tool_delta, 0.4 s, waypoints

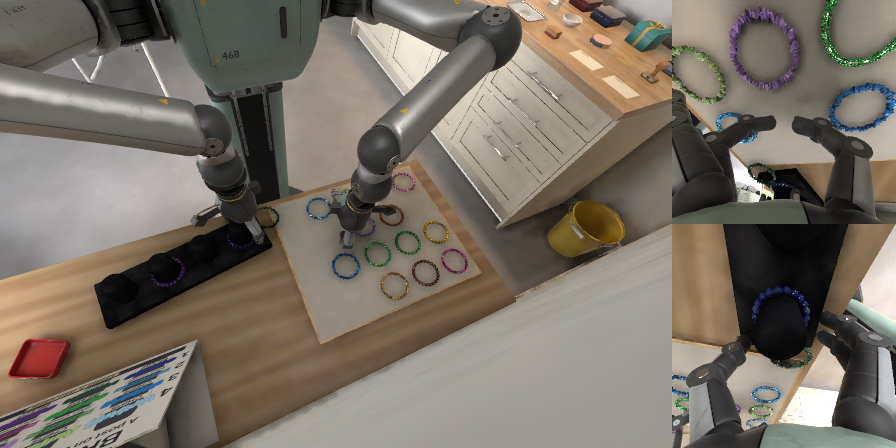R -156 658 366, 2 100 5, -68 -2 74, 78, tips 0 -49 145, 23 48 147, 0 47 147, -23 103 129. L 79 675 376, -12 99 11, 2 11 -99, 16, tips 0 18 129, 23 -102 129, 0 -16 130, -23 -101 130. Base. Camera 713, 8 86 50, 100 -9 0

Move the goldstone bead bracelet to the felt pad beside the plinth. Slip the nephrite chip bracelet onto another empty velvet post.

R452502498501520515501i500500500m500501500 L648547476503514534500t500500500i500501501m500500500r500498499 B500500500
